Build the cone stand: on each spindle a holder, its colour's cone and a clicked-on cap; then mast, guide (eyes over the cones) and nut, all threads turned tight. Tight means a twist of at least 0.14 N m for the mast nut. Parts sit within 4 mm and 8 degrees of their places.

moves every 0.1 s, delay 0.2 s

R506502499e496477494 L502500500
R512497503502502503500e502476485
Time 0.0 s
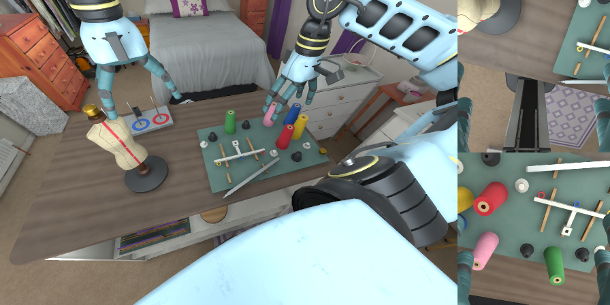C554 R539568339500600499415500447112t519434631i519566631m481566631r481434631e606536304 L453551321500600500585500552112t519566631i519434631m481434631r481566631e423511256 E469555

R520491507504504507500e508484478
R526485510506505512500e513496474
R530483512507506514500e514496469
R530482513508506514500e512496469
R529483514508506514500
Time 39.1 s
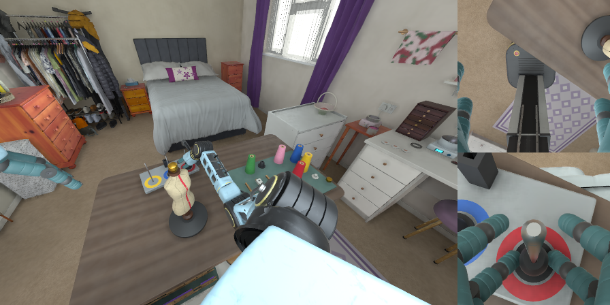C540 R440644402445573540558500581040t519472631i519528631m481519630r481481630e512615315 L416556282500600500550500587112t519566631i519434631m481434631r481566631e421515207 E440539

Rm500509500r500491500
Rm500503500r500497500
Rm500500501r500500501
Rm500498501r500502501
hold
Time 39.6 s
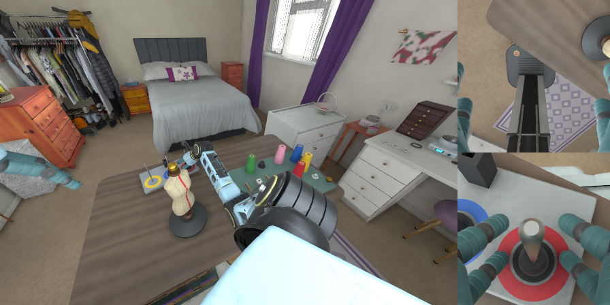C540 R440644402445573540558500581040t519472631i519528631m481532630r481468630e512615315 L416556282500600500550500587112t519566631i519434631m481434631r481566631e421515207 E440539

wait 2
R501478500t500493500i500506500m500504500r500496500
R502455500
R503435500m500504500r500496500
R507432499i500503500
R519437498500501500500e497489516
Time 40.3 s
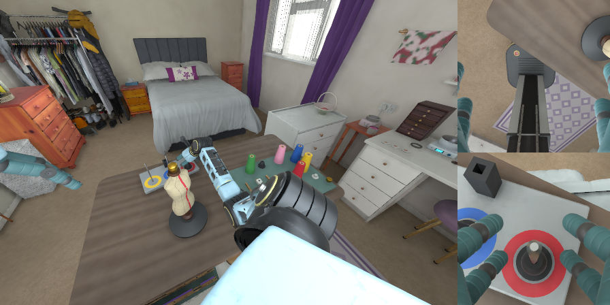C540 R440635402445573540558500581050t519466631i519533631m481533631r481467631e511615316 L416556282500600500550500587112t519566631i519434631m481434631r481566631e421515207 E440539

R534447497501502501500
R551465495502504502500
R563481493502505503500
R570494492502506503500
R572500492503506503500
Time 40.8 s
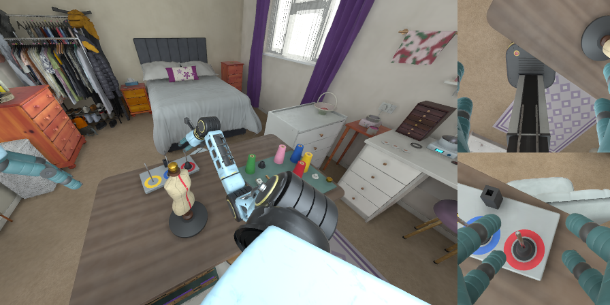C540 R451612401445571543561499579053t519465631i519534631m481534631r481466631e514613320 L416556282500600500550500587112t519566631i519434631m481434631r481566631e421515207 E440539

R572502492503506503500
R572503492503506502500
R573503492502506502500
R573503493502506502500
R573503493502506502500
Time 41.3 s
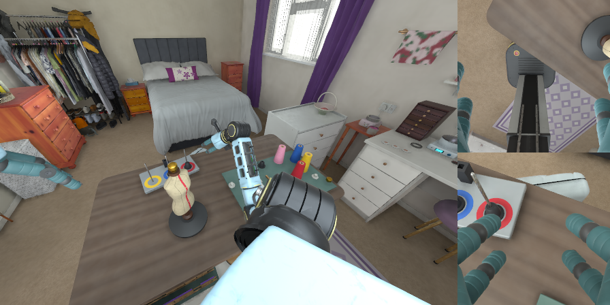C540 R480611397446567551567498574053t519465631i519534631m481534631r481466631e526619311 L416556282501600500550500587112t519566631i519434631m481434631r481566631e421515207 E440539

R573503493503506502500
R573503492503507502500
R573503492503507503500
R573503492503506503500
R573503493503506503500
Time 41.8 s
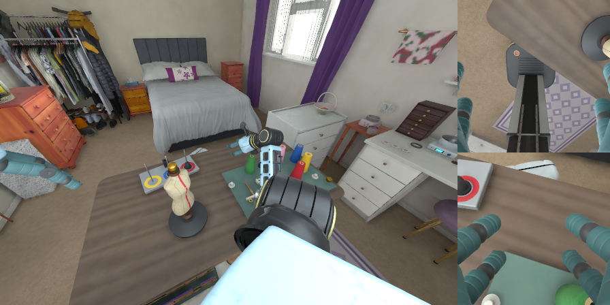C540 R509611394448562558574498568053t519465631i519534631m481534631r481466631e535622302 L416556282500600500550500587112t519566631i519434631m481434631r481566631e420515207 E440539

R574503493502506502500
R574503493502507502500
R574503492502507502500
R573503492503506502500
R573503492503506502500
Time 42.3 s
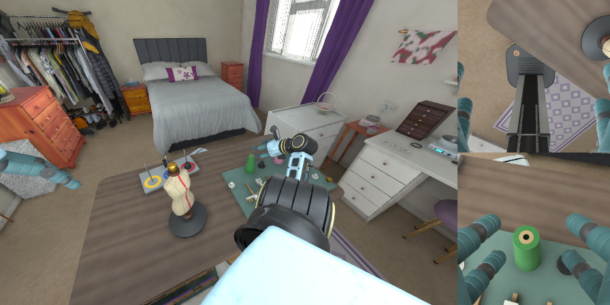C540 R538612391450558565579499561053t519465631i519534631m481534631r481466631e543622297 L416556282500600500550500587112t519566631i519434631m481434631r481566631e420515207 E440539

R573503493503506502500
R574503493503507503500
R573504493503507503500
R568509493503506502500
R560514494502505502500
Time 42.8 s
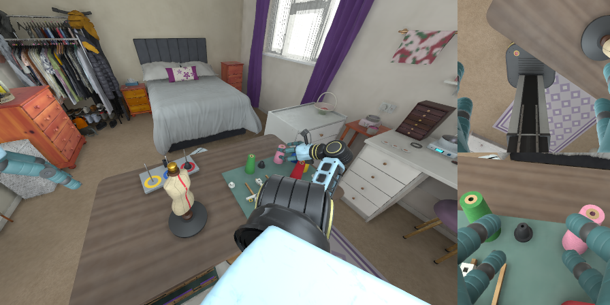C540 R568612388454553571584500554053t519465631i519534631m481534631r481466631e552619297 L416556282500600500550500587112t519566631i519434631m481434631r481566631e420515207 E440539

R542513496501504501500
hold
hold
R503503500
hold
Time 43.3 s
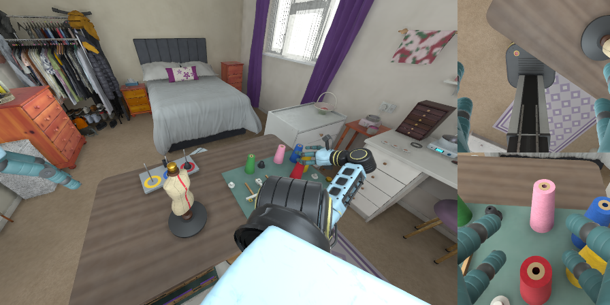C540 R586615386456549575587500550053t519465631i519534631m481534631r481466631e559615297 L416556282500600500550500587112t519566631i519434631m481434631r481566631e420515207 E440539

hold
hold
hold
R503503501
hold
R503503501
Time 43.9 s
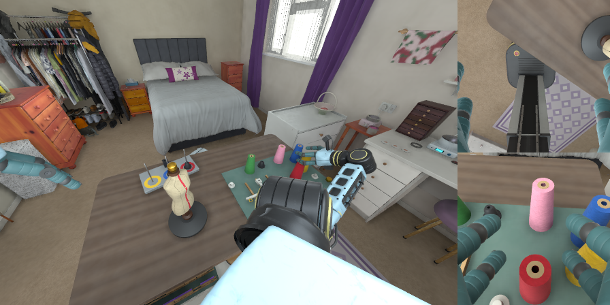C540 R586615386457550575587500549053t519465631i519534631m481534631r481466631e559615297 L416556282500600500550500587112t519566631i519434631m481434631r481566631e420515207 E440539

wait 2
R502512501
R502522501
R502528501
R503526501
R503523501
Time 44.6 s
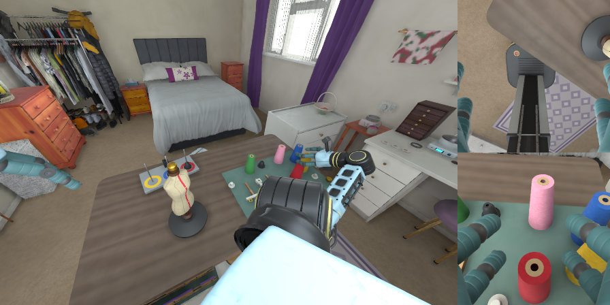C540 R586618386457550575587500549053t519465631i519534631m481534631r481466631e559616297 L416556282500600500550500587112t519566631i519434631m481434631r481566631e420515207 E440539

R503519501
R502514500
hold
hold
hold
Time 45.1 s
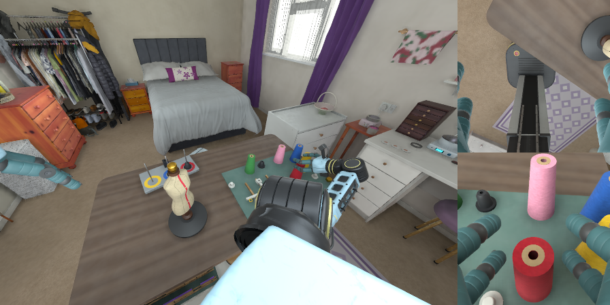C540 R586626386457550575587500550053t519465631i519534631m481534631r481466631e557617296 L416556282500600500550500587112t519566631i519434631m481434631r481566631e420515207 E440539

hold
Rm500487500r500512500
Rm500484499r500515499
Rm500482497r500518497
Rm500482495r500518495
Rm500482495r500518495
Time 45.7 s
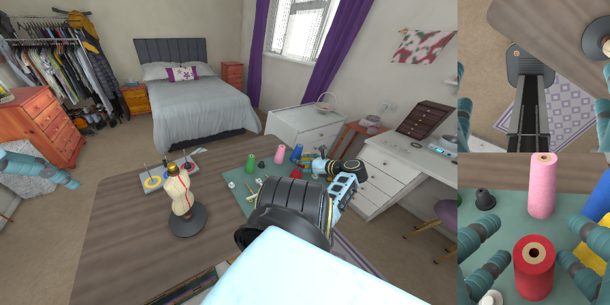C540 R586627386457550575587500549053t519465631i519534631m481526631r481474631e557617296 L416556282500600500550500587112t519566631i519434631m481434631r481566631e420515207 E440539

Rr500517495
hold
hold
Rm500483495
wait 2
R502479501
R501456501
R498436501
R492434501
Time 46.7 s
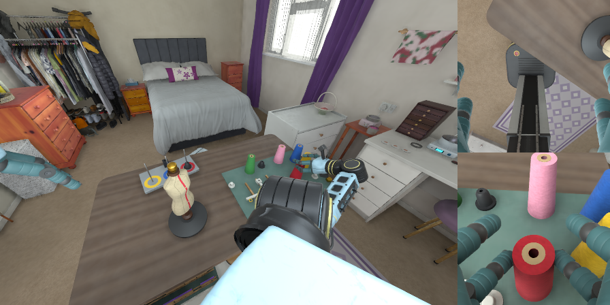C540 R586626386457550575587500549053t519465631i519534631m481524631r481475631e557617296 L416556282500600500550500587112t519566631i519434631m481434631r481566631e420515207 E440539

R479442503500496500500
R465456505500492500500
R450472507500487500500
R441484508500484501500
R435491508501483501500
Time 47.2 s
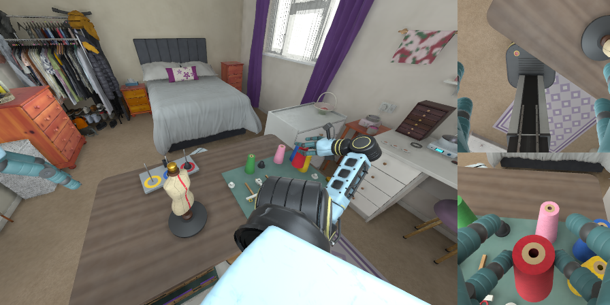C540 R580601386455550574585500552053t519465631i519534631m481524631r481475631e561613300 L416556282500600500550500587112t519566631i519434631m481434631r481566631e420515208 E440539

R433494508500483501500
R433495508500484501500
R432495508500484501500
R432495508501483501500
R432495508501483501500
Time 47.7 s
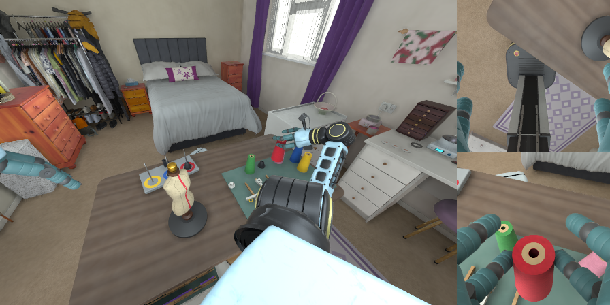C540 R553595389440551562572500569053t519465631i519534631m481524631r481475631e557614304 L416556282500600500550500587112t519566631i519434631m481434631r481566631e420515207 E440539

R432495508500483501500
R432495508500484501500
R432495508500484500500
R432495509500484500500
R432495509500484501500
